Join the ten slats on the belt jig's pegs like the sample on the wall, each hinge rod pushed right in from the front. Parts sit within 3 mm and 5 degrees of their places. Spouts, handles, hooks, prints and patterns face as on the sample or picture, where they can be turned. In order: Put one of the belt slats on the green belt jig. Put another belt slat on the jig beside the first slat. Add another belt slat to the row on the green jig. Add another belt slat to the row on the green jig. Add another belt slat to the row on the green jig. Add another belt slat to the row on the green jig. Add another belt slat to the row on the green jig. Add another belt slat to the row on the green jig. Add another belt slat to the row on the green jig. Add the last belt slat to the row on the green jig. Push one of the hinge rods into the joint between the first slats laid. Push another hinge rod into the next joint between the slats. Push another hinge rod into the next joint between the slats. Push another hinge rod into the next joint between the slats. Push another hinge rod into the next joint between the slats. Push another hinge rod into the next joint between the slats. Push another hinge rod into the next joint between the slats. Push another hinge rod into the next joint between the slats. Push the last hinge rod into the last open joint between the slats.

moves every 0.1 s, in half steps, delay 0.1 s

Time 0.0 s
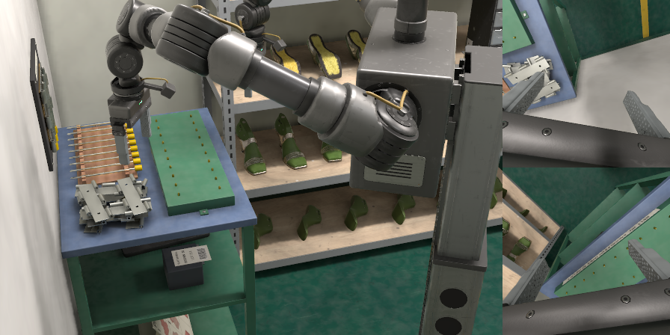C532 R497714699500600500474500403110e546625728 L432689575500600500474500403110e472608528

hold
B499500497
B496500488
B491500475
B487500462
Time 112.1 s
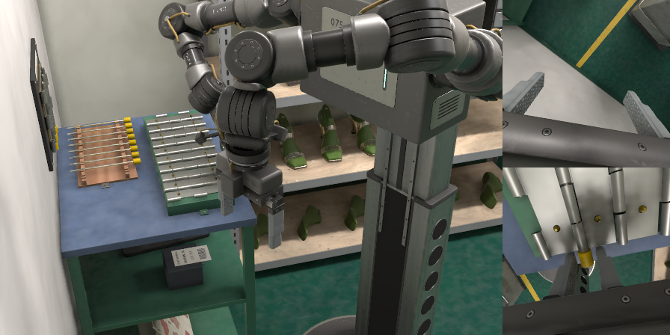C532 R481764653500600499474501597027e448666701 L495671479500600500566500425110e557590485

R495472503
R482466509
R449472522
R419486537
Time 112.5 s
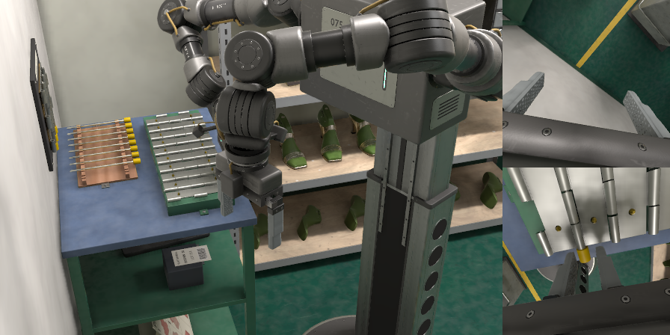C532 R479758654500600499474501597027e448662702 L495671479500600500566500425110e557590485

R390496551
R372498558
R363498560500500500500
R361498562
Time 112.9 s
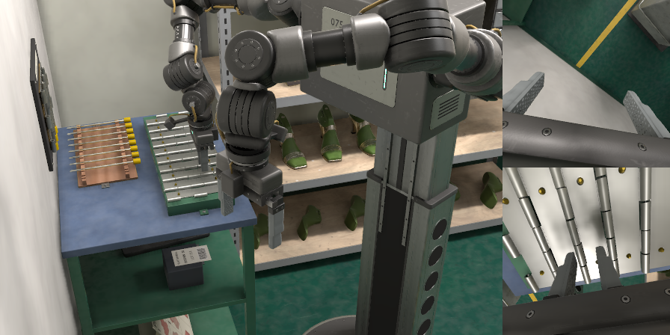C532 R457757664500600500474500597027e451649712 L495671479500600500566500425110e557590485

R359500561
R363500562
R365500561
R372500556
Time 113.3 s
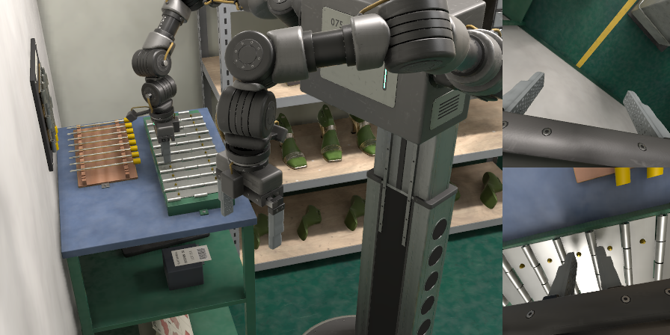C532 R429757676500600499474501597027e453645714 L495671479500600500566500425110e557590485

R394506548
R424510534
R460512518
R484510507
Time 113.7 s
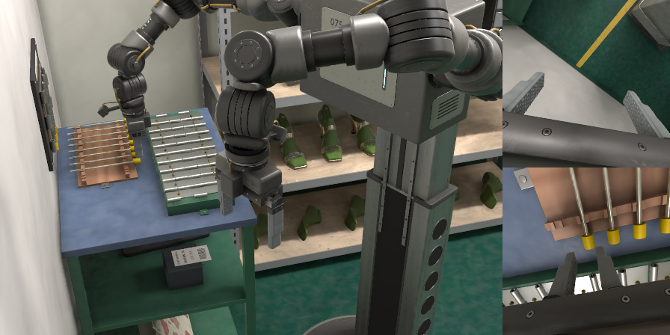C532 R409759685500600499474501597027e449649709 L495671479500600500566500425110e557590485

R498506502
hold
hold
hold
hold
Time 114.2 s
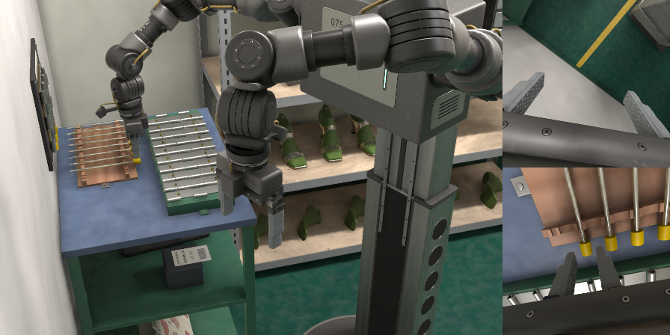C532 R409760685500600500474500597027e449650708 L495671479500600500566500425110e557590485

R502504500
R502510500
R500520500
R500530500e493512486
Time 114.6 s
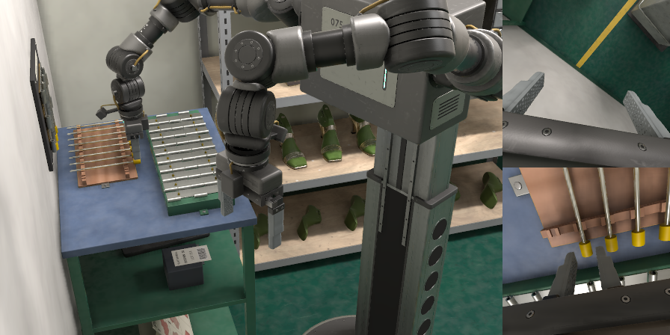C532 R409762685500600500474500597027e449651708 L495671479500600500566500425110e557590486

R500532500
R500528500
R500516500
hold
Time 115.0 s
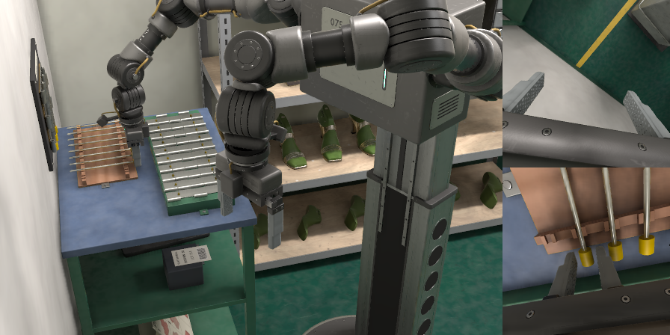C532 R409767685500600500474500597027e447653706 L495671479500600500566500425110e557590485

R500500500
R502500500500500500480
hold
R500500500
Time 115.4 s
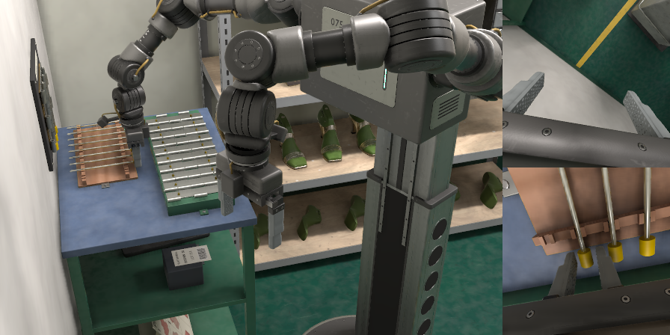C532 R409768685500600500474500597023e447654705 L495671479500600500566500425110e557590485

hold
hold
hold
R500492500
R500482500
